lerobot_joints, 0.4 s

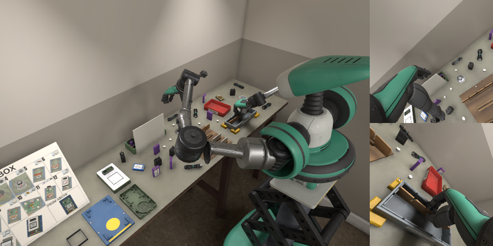R joints 109 58 -122 123 -147 66 -100, 503 -216 39, 9 -22 -97, 100 4 9, 3, tips 15 37 124, 24 55 125, 6 55 124, -10 43 56, -22 41 51. L joints 116 55 -90 102 75 -76 49, 578 209 269, 0 0 -100, -100 0 0, 96, tips 15 12 123, 21 -106 124, 4 -106 125, -13 -107 122, -28 -104 102. Torso joints 222. Base. Camera -204 863 964, 58 -52 -62, -67 -74 0
{"right_j1.pos": 108.6, "right_j2.pos": 57.6, "right_j3.pos": -122.1, "right_j4.pos": 123.3, "right_j5.pos": -146.6, "right_j6.pos": 66.3, "right_j7.pos": -100.1, "right_grip.pos": 3, "right_thumb_x.pos": 14.8, "right_thumb_y.pos": 37.4, "right_thumb_z.pos": 124.3, "right_index_x.pos": 23.5, "right_index_y.pos": 55.4, "right_index_z.pos": 124.7, "right_middle_x.pos": 5.6, "right_middle_y.pos": 54.8, "right_middle_z.pos": 123.7, "right_ring_x.pos": -10.3, "right_ring_y.pos": 42.8, "right_ring_z.pos": 55.9, "right_little_x.pos": -21.9, "right_little_y.pos": 41.3, "right_little_z.pos": 50.8, "left_j1.pos": 115.7, "left_j2.pos": 54.9, "left_j3.pos": -90.5, "left_j4.pos": 101.7, "left_j5.pos": 75.1, "left_j6.pos": -76.1, "left_j7.pos": 48.7, "left_grip.pos": 100, "left_thumb_x.pos": 15.1, "left_thumb_y.pos": 12.0, "left_thumb_z.pos": 123.1, "left_index_x.pos": 21.1, "left_index_y.pos": -105.7, "left_index_z.pos": 124.2, "left_middle_x.pos": 4.0, "left_middle_y.pos": -106.2, "left_middle_z.pos": 125.3, "left_ring_x.pos": -12.5, "left_ring_y.pos": -106.9, "left_ring_z.pos": 121.5, "left_little_x.pos": -28.1, "left_little_y.pos": -104.4, "left_little_z.pos": 102.2, "t1.pos": 222.1, "forward.pos": 0.0, "left.pos": 0.0, "turn_left.pos": 0.0}

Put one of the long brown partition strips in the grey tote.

{"right_j1.pos": 108.7, "right_j2.pos": 57.6, "right_j3.pos": -122.0, "right_j4.pos": 123.2, "right_j5.pos": -146.2, "right_j6.pos": 66.3, "right_j7.pos": -100.4, "right_grip.pos": 10, "right_thumb_x.pos": 14.8, "right_thumb_y.pos": 35.0, "right_thumb_z.pos": 124.3, "right_index_x.pos": 23.5, "right_index_y.pos": 57.7, "right_index_z.pos": 124.8, "right_middle_x.pos": 5.6, "right_middle_y.pos": 61.3, "right_middle_z.pos": 125.5, "right_ring_x.pos": -10.7, "right_ring_y.pos": 42.3, "right_ring_z.pos": 56.4, "right_little_x.pos": -21.1, "right_little_y.pos": 40.5, "right_little_z.pos": 51.3, "left_j1.pos": 115.7, "left_j2.pos": 55.0, "left_j3.pos": -90.5, "left_j4.pos": 101.6, "left_j5.pos": 75.2, "left_j6.pos": -76.1, "left_j7.pos": 48.6, "left_grip.pos": 100, "left_thumb_x.pos": 15.1, "left_thumb_y.pos": 12.0, "left_thumb_z.pos": 123.1, "left_index_x.pos": 21.1, "left_index_y.pos": -105.7, "left_index_z.pos": 124.2, "left_middle_x.pos": 4.0, "left_middle_y.pos": -106.2, "left_middle_z.pos": 125.3, "left_ring_x.pos": -12.5, "left_ring_y.pos": -106.9, "left_ring_z.pos": 121.5, "left_little_x.pos": -28.1, "left_little_y.pos": -104.4, "left_little_z.pos": 102.2, "t1.pos": 222.0, "forward.pos": 0.0, "left.pos": 0.0, "turn_left.pos": 0.0}
